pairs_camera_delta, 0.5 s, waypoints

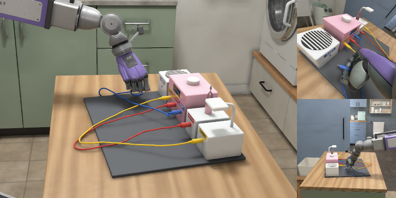R -23 -28 1487, 12 72 68, 48 56 -68, 0, tips 18 35 105, 19 56 104, 7 32 76, -8 29 69, -16 30 60. Base. Camera 675, 4 -90 -44

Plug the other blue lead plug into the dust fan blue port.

position x=+7 y=+0 z=+4 rotation rx=-0.8 ry=+11.9 rz=+5.8 thumb thumb_x=+1 thumb_y=+12 thumb_z=-8 index index_x=+2 index_y=-13 index_z=-9 middle middle_x=+0 middle_y=-1 middle_z=-4 ring ring_x=+0 ring_y=-1 ring_z=-4 little little_x=+1 little_y=+1 little_z=-2 | base forward=+0 left=+0 turn_left=+0.0
